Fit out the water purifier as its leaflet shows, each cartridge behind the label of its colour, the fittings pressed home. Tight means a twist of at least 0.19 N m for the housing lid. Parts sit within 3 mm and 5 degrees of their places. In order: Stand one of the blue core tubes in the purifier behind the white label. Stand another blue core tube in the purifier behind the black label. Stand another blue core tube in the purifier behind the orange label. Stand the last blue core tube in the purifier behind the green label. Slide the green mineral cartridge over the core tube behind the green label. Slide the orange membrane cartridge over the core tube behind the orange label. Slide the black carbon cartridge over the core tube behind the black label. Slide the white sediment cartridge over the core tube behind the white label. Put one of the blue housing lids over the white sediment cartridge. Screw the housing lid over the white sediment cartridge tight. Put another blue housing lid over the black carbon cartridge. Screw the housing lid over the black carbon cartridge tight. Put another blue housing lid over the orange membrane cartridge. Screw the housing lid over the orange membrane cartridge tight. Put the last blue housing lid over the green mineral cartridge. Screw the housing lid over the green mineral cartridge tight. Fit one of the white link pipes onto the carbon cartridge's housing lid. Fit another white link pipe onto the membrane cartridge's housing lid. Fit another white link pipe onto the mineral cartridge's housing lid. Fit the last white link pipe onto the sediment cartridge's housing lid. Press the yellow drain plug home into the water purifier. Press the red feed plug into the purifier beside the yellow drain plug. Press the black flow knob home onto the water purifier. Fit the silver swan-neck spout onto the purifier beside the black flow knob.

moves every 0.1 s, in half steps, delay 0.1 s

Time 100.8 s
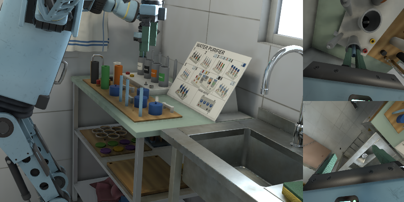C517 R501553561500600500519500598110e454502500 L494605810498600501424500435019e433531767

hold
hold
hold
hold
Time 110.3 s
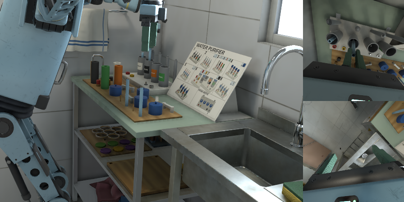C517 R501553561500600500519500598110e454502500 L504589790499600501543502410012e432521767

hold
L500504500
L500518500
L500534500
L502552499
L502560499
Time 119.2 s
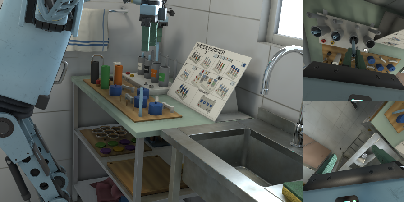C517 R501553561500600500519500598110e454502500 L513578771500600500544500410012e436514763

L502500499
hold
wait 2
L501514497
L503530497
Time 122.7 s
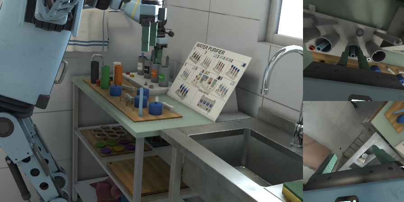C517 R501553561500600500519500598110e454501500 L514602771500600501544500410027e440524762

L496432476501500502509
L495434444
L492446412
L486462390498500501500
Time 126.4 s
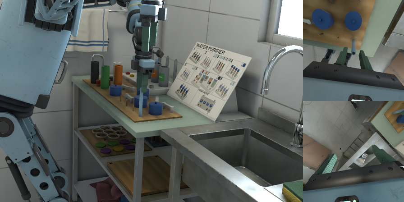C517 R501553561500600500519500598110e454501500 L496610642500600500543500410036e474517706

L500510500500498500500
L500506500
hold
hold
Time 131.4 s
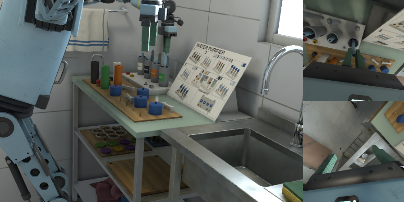C517 R501553561500600500519500598110e454501500 L523588751500600500544500410012e447518755

hold
hold
L502500499
hold
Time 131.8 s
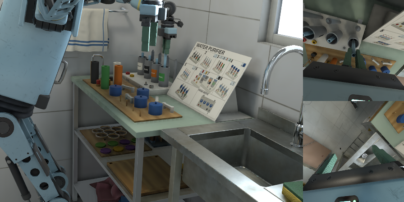C517 R501553561500600500519500598110e454502500 L523589751499600500544500410012e447518755

hold
hold
L500516500
L500534500
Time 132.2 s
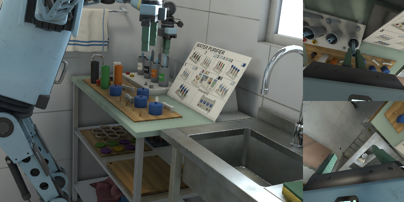C517 R501553561500600500519500598110e454501500 L523590751499600500544501410012e448519755

L503554501
L503562501
L500552500
L500534500
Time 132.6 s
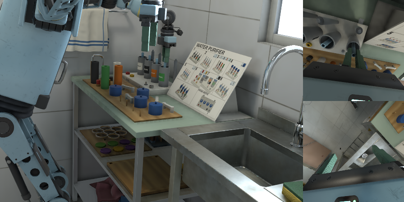C517 R501553561500600500519500598110e454502500 L523602751499600500544500410012e449525755

L500520500500500500500
L500512500500500500515
L500506500
L500502500
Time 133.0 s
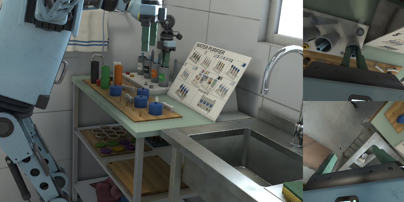C517 R501553561500600500519500598110e454502500 L523605751500600500544500410027e450526755

hold
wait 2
L500482500
L498460501e496472501
L490442502
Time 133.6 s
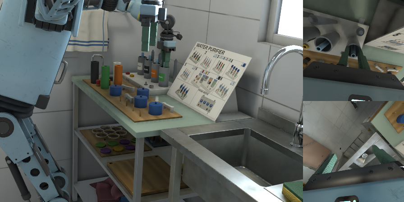C517 R501553561500600500519500598110e454502500 L523603751500600500544500410027e449523755

L473434501499500503535
L441444507
L410460511500500500500
L400478511
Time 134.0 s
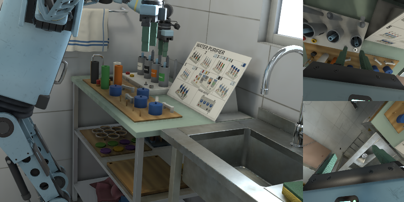C517 R501553561500600500519500598110e454502500 L514590752499600500544500410052e437516763

L410486509
L434494507
L459498504
L479500501
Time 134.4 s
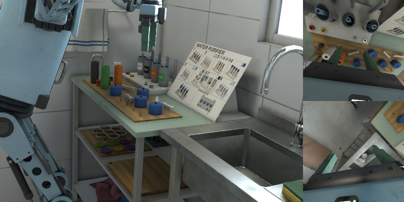C517 R501553561500600500519500598110e454502500 L497587754500600500544500410062e422515770

hold
hold
hold
B501498500
B504493500
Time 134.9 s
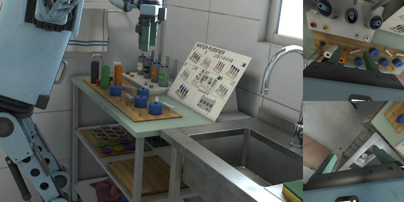C517 R501553561500600500519500598110e454502500 L496587754499600500544500410062e422516770

B509485500
B514477500
B517471500
B519469500
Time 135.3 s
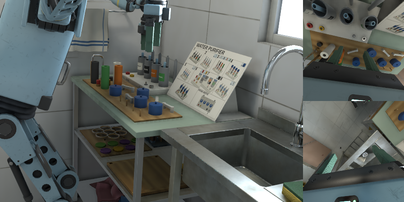C517 R507553555500600500519500598110e462502492 L501587748499600500544500410062e429516763

B519470500
B516473500
B513479500
B509486500
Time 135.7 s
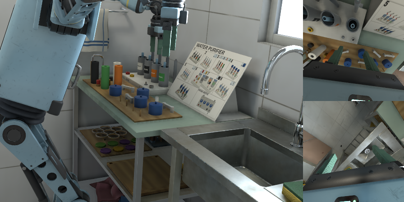C517 R518553544500600500519500598110e472502483 L513587738499600500544500410062e439516753

B504494500
hold
hold
hold
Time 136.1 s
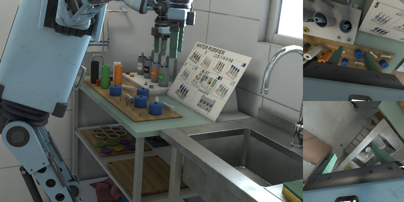C517 R520553543500600500519500598110e473502481 L514587736499600500544500410062e441516752

hold
hold
hold
hold
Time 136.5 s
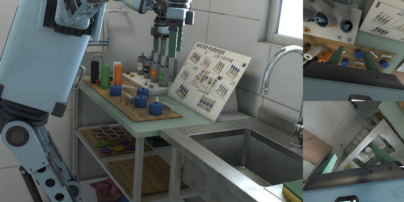C517 R520553543500600500519500598110e473502481 L514587736499600500544500410062e440516752

L482500502
L461498503
L431496508
L404496511
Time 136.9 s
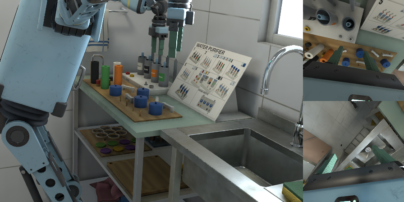C517 R520553543500600500519500598110e473502481 L509587736499600500544500410062e432517755

L386496514
L376496515
L374496516500500500500
L373500514
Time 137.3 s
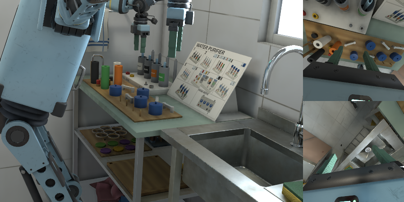C517 R520553543500600500519500598110e473502481 L483586740500600500544500410062e404528758

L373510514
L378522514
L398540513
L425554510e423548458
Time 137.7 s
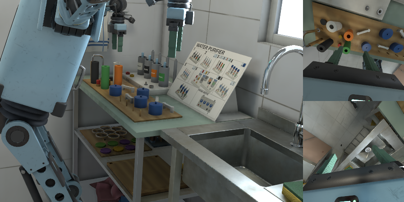C517 R520553543500600500519500598110e473502481 L457589744501600500544500410062e378544751

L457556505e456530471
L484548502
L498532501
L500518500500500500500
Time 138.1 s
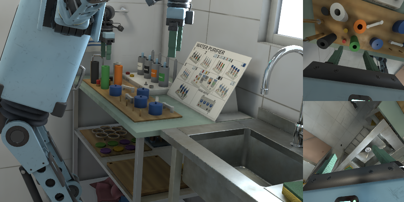C517 R520553543500600500519500598110e473502481 L449600745500600500544500410062e372547747

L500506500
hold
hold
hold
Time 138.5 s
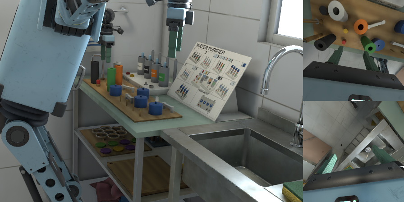C517 R520553543500600500519500598110e473502481 L449601745500600500544500410062e372547747

hold
L507494491
L516484479
L525474468
L529470458
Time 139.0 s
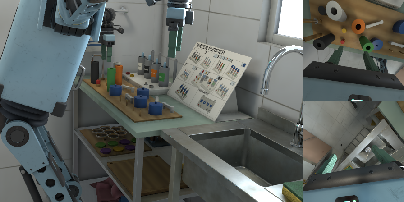C517 R520553543500600500519500598110e473501481 L452599742500600500544500410062e375545749

L527484463502502499500
L521502471
L512520485
L504526494
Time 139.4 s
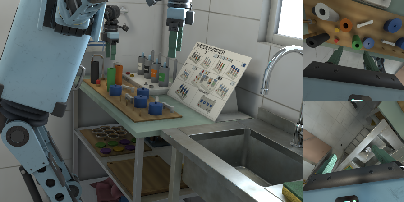C517 R520553543500600500519500598110e473501481 L457597734500600501543501410062e381542753

L500522500
L500512500
hold
L500502500
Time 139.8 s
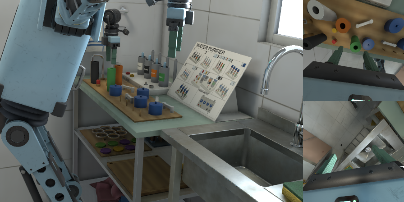C517 R520553543500600500519500598110e473502481 L457601734500600501543500410062e382541753

hold
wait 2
L503518497498498501500e510488505
L507536491e516482509
L506542494e516484509
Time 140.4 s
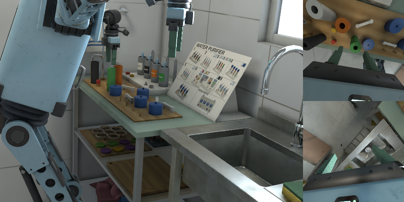C517 R520553543500600500519500598110e473502481 L457604733500600500544500410062e384539754

L504538499e513488506
L502528499e510492505
L500516500e505494502
hold
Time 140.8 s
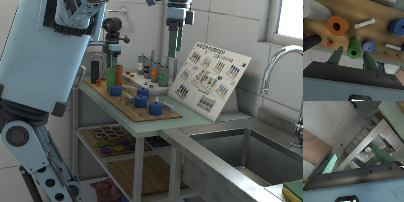C517 R520553543500600500519500598110e473501481 L458611733500600499544500410062e386537755

hold
hold
L500500500500500500460
L500500500500500500460
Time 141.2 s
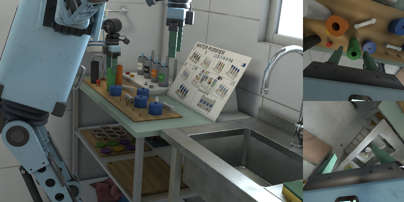C517 R520553543500600500519500598110e473501481 L458612733500600500544500410058e386537755

L500500500500500500460
L500500500500500500460
L500500500500500500490
L500500500500500500490
L500500500500500500490
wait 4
L500482500
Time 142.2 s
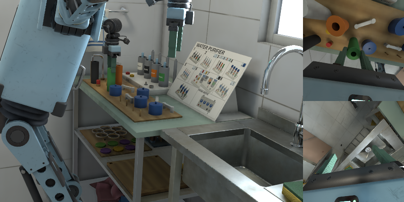C517 R520553543500600500519500598110e473501481 L458612733500600500544500410039e386537755

L503458501
L511428502
L526404508
L550396514
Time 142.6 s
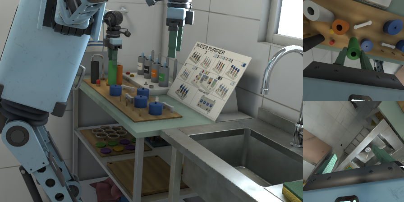C517 R520553543500600500519500598110e473501481 L461597734500600500544500410039e386536755

L573400520
L592410526
L602422529
L609432531
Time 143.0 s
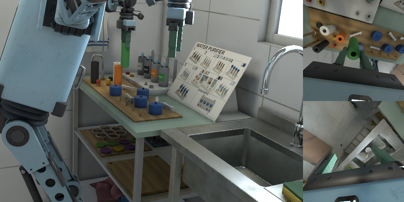C517 R520553543500600500519500598110e473501481 L480577739499600499544500410039e405528758

L612440534e606450500
L615448535e605450490
L614454533e599458481
L599472528e590470478
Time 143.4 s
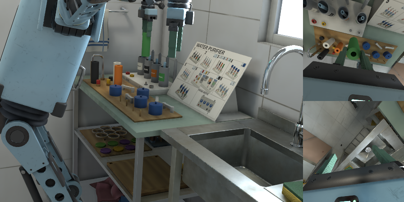C517 R520553543500600500519500598110e473502481 L504565745499600499544500410039e428518756

L579490525
L548516517
L522530509
L506530506
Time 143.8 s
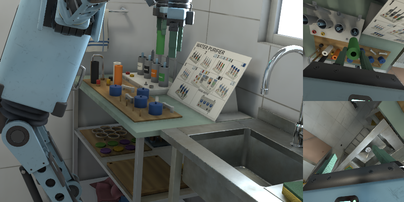C517 R520553543500600500519500598110e473501481 L517567748500600500544500410039e439517753

L501518502
L498508501
hold
hold
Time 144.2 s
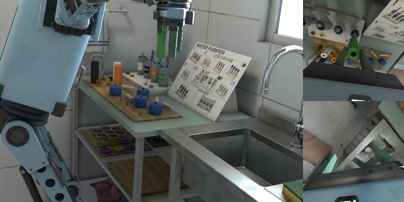C517 R520553543500600500519500598110e473501481 L517570749500600500544500410039e439518753

L500500500
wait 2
L514506497505500502500
L528512496511500507500
L538516493516500509500
L538516493518500508500
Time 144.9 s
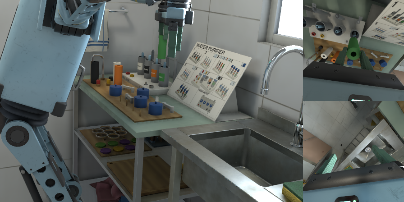C517 R520553543500600500519500598110e473501481 L520571748497600505544506410039e446517750

L526516495513500506500
L511516500
L501512502
L497508503
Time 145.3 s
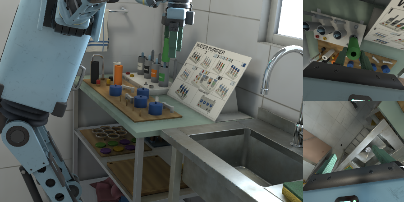C517 R520553543500600500519500598110e473501481 L525575747493599513543515411039e451518747

L498504505
L498502505
L498500505
L496502506497500499500
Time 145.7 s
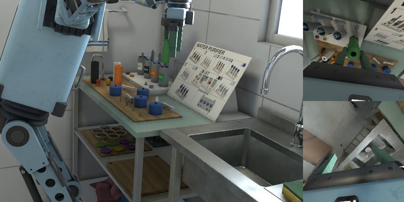C517 R520553543500600500519500598110e473501481 L525576748493599513543514411039e451518748

L493502511492500496500
L492504513487500494500
L494508513484500491500
L496512508485500493500
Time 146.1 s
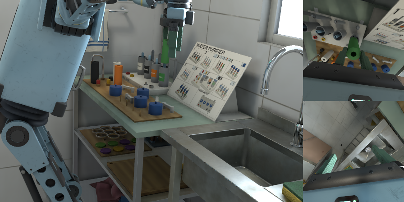C517 R520553543500600500519500598110e473501481 L523577750497600505544506410039e447520750

L499512503
L502514499497500499500
L501514497
L500512500
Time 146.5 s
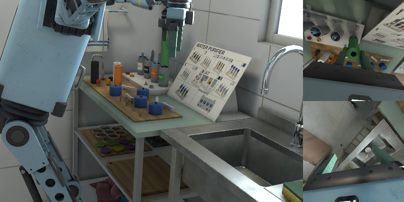C517 R520553543500600500519500598110e473501481 L523580751499600500544500410039e446522751

L500512500
L500512500
L500508500
hold
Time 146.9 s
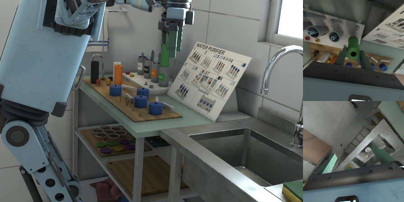C517 R520553543500600500519500598110e473501481 L523582751499600500544500410039e446523751

hold
hold
L500514500
L500534500
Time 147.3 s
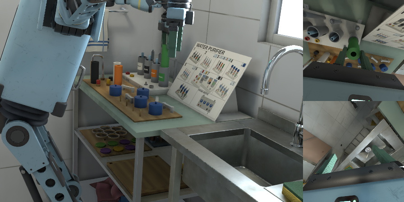C517 R520553543500600500519500598110e473501481 L523584751499600500544500410039e446523751

L500556500e506514500
L502566499
L502568499
L500562500
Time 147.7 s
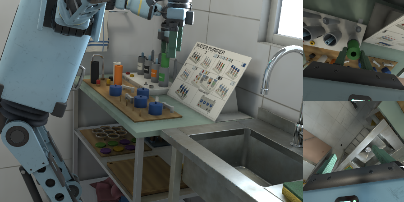C517 R520553543500600500519500598110e473502481 L523597751499600500544500410039e447527751

L500546500
L501530502
L500516500
L500510500500500500513
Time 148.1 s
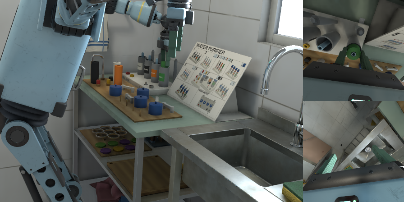C517 R520553543500600500519500598110e473502481 L523605751499600500544500410039e448530750

hold
hold
hold
L500500500
hold
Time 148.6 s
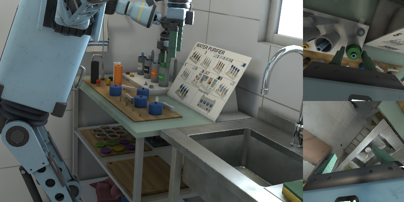C517 R520553543500600500519500598110e473502481 L523605751499600499544500410052e448531750

hold
L500484500
L497464499
L489442500
L474432499500498500510
